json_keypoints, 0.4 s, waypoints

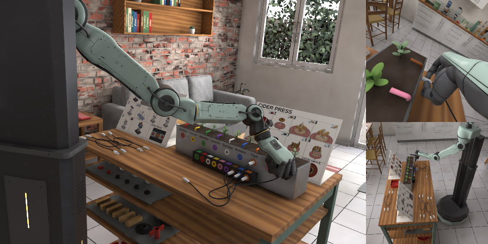R 304 -719 934, 11 -9 -99, -63 -78 1, 0, tips 22 42 128, 25 67 131, 8 54 76, -13 52 67. Base. Camera -909 -567 1468, 94 18 -28, 20 -98 5
{"arm": {"points": [291.3, -707.2, 1053.1, 310.8, -710.8, 934.3, 298.2, -726.3, 934.4], "thumb": [22.4, 41.8, 127.6], "index": [24.7, 66.9, 130.9], "middle": [8.2, 54.3, 75.6], "ring": [-13.4, 51.5, 67.4]}, "base": [0.0, 0.0, 0.000]}

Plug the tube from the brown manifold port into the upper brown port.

{"arm": {"points": [306.1, -714.5, 1054.8, 325.2, -719.7, 936.0, 310.7, -734.3, 936.1], "thumb": [26.1, 61.8, 116.6], "index": [28.7, 48.8, 119.9], "middle": [8.2, 53.8, 75.2], "ring": [-13.4, 52.0, 67.0]}}
